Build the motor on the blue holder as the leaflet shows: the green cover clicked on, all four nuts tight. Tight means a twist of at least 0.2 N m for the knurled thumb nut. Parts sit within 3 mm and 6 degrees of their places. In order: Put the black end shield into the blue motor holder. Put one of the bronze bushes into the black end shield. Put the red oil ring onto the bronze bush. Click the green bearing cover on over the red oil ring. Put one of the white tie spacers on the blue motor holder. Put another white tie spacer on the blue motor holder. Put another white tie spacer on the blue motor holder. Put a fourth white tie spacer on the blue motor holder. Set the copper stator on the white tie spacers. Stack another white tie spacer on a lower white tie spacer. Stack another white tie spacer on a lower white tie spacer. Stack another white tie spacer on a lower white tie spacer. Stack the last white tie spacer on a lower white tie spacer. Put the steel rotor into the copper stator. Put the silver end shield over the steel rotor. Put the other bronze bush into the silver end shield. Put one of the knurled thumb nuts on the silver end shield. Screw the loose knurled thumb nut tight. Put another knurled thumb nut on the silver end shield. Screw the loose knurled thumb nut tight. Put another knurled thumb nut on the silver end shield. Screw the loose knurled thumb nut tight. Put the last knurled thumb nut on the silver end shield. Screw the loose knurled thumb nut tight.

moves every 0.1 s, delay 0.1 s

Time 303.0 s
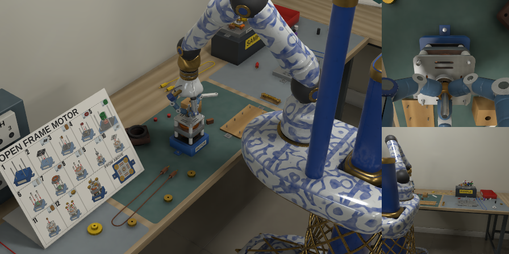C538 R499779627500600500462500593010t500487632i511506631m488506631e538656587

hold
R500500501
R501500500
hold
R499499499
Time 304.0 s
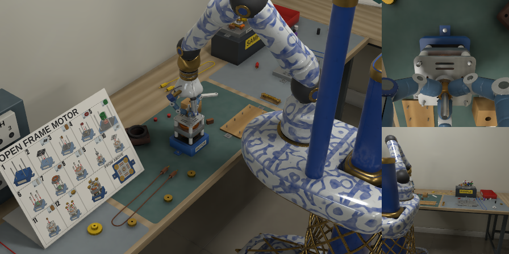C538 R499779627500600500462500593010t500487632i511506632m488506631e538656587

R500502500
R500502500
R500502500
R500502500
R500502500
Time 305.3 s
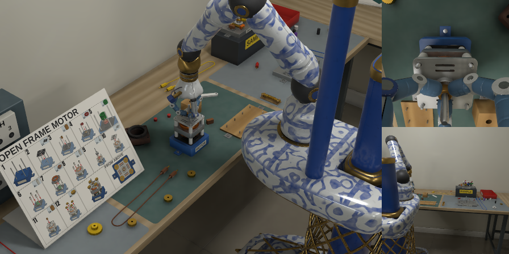C538 R499780627500600499462501592010t500487631i511506631m488506631e538657588

hold
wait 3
Ri492495495m510496494
R500500500t500503498i496498498m505498497
R500499500t500499500i499500500m501500500
Ri501501500m499500500
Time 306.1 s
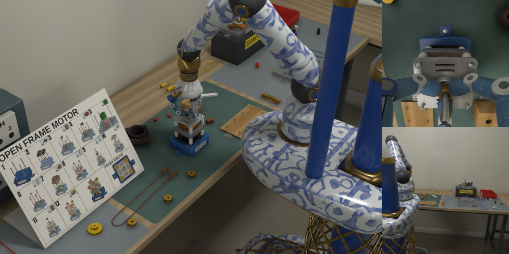C538 R499780627500600499462501592011t500487632i512506632m488507631e538656588

R500499500t500498500i501501500m499501500
R500498500t500498499i502501499m498501499
R500496500t500497499i503502499m497502499
R500485500t500495500i505503500m495503500
R500473500t500496501m497502501
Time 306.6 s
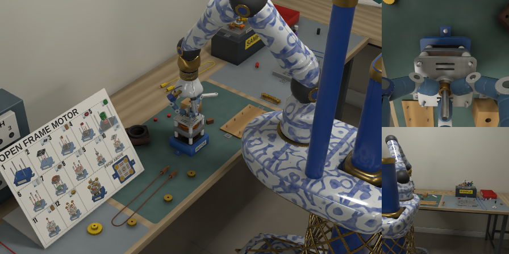C538 R499777627500600499462501592020t500482631i515508631m484509631e540655587

R501469500500498500500
R501473501500494500500t500499501i501501501m499501501
R500484501500489500500
R500495500500487499500
R500500500500491499500
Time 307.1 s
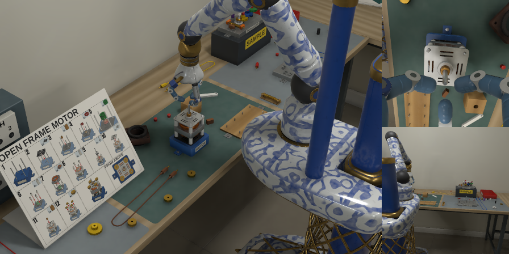C538 R499765627500600499449501586025t500479633i518510633m482510632e548650587

hold
hold
Rt500499500
Rt500493506i506504506m494504506
Rt500476514i522513515m478513515
Rt500456515i538522515m462522515
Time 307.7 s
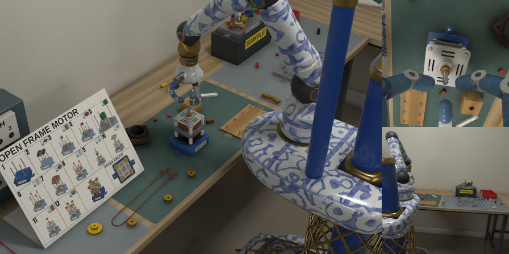C538 R499766627500600499446501584043t500470640i525515640m475515640e548650587

Rt500452508i544525507m456525508
Rt500466500i530517500m470517500
Rt500481497i517510497m483510497
Ri507504498m493504498
hold
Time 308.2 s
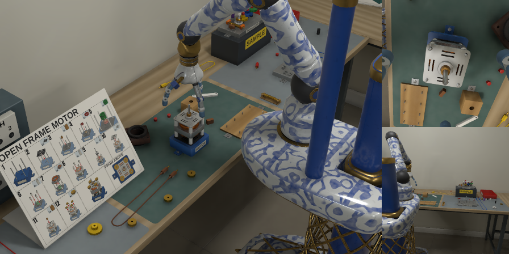C538 R499766627500600499447501584142t500420647i569540647m431540647e548650587

hold
R512501483500494500500t500506500i498499500m502498500
R524503467500488500500t500514500i493496500m508496500
R527505459501486500500i490494500m510494500
R521506458500486500500t500509500i491495500m510495500
